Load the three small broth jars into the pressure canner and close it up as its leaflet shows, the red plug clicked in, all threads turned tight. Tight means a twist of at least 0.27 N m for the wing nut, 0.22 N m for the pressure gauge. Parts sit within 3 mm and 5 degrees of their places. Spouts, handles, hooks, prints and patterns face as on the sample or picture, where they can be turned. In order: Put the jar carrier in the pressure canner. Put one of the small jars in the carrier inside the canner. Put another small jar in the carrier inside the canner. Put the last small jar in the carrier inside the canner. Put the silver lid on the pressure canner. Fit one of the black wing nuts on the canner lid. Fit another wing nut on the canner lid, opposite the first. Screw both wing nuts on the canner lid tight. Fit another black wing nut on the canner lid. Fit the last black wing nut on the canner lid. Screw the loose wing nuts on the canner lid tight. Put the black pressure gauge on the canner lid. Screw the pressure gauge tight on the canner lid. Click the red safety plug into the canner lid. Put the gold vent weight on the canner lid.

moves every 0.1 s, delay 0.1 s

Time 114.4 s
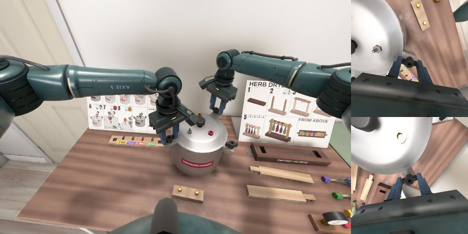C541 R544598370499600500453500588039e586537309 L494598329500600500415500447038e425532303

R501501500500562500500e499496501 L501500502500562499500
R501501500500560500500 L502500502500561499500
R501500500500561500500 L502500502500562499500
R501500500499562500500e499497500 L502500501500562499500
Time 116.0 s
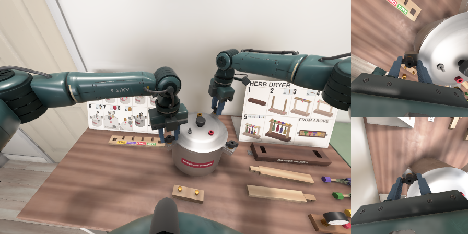C541 R544598370500600499512499401039e585532308 L494597330500600501598500518038e424537303

R501500499500531500500 L501500500500558500500
R501500499500512500500 L501500500500550500500
L501500500500531500500
L500500500500512500500
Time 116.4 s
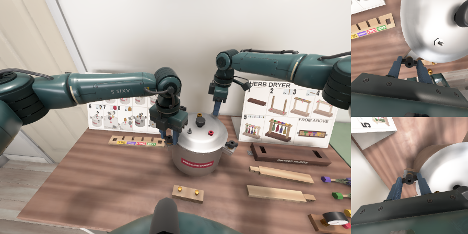C541 R544599370500600499473499404039e585531308 L494598330500600500583500445038e424538303

hold
hold
R501500499500478500510 L500500500500479500510
R500500499500457500500 L500500500500457500500
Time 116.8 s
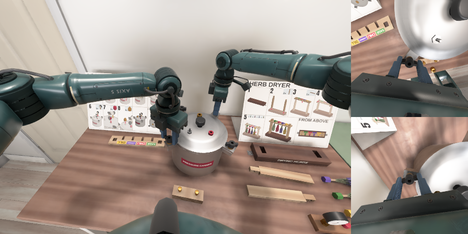C541 R544599370500600499475499403039e585531308 L494598330500600500582500443040e424539303

R500500500500444501500e502503500 L501500500499445500500e502496499
R500500501500441500500 L500500500499441500500
R500499501501439500500 L500499500500439500500
R500500500500438500500e500501500 L500499499500438500500
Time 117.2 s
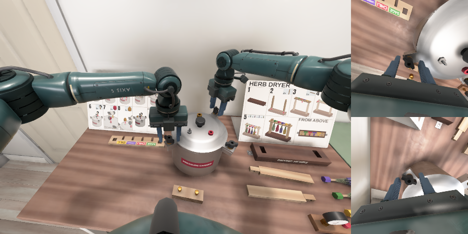C541 R544598370500600500552499415049e585533308 L494598330500600500598500519048e424537303

R501500500500439500500 L500499499500439500500
R500500501500439500500 L500500500500439500500
R500500500500438500500 L501500500500438500500
R500500500500439500500e500503501 L501500500500439500500
